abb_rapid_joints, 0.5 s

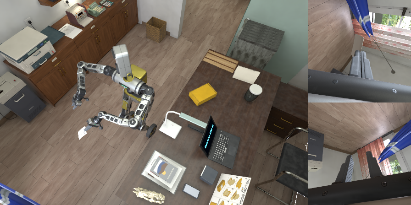R joints 55 77 -65 123 39 -77 81, 460 -386 946, 56 -32 -77, 50 87 0, 30. L joints 80 12 -91 91 23 -57 -22, 577 -92 996, 79 -38 -49, 40 -30 87, 0. Torso joints 418. Base. Camera 789 753 2540, -43 -28 -86, -55 84 0
T_ROB_R: MoveAbsJ [55.2,76.6,-65.2,122.6,39.4,-77.3,80.5], vmax, fine, tool0;
T_ROB_R: g_MoveTo 30.0;
T_ROB_L: MoveAbsJ [79.8,12.1,-91.4,90.9,23.2,-56.9,-22.4], vmax, fine, tool0;
T_ROB_L: g_MoveTo 0.0;
Set_torso [417.9];
Set_base [0.0,0.0,0.0];

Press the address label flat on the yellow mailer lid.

T_ROB_R: MoveAbsJ [55.2,76.7,-65.2,122.6,39.4,-77.2,80.5], vmax, fine, tool0;
T_ROB_L: MoveAbsJ [79.8,12.0,-91.4,90.8,23.2,-56.9,-22.4], vmax, fine, tool0;
T_ROB_L: g_MoveTo 0.5;
Set_base [-163.9,3.1,-2.6];
